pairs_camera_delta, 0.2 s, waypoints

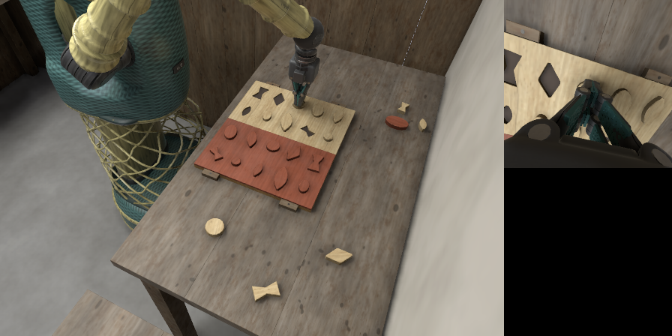R 157 -229 1212, 0 62 78, 91 33 -26, 0. Base. Camera 852, 0 -62 -78

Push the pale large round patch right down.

position x=+0 y=+5 z=+6 rotation rx=-0.1 ry=+0.0 rz=+0.0 grip=+1 | base forward=+0 left=+0 turn_left=+0.0
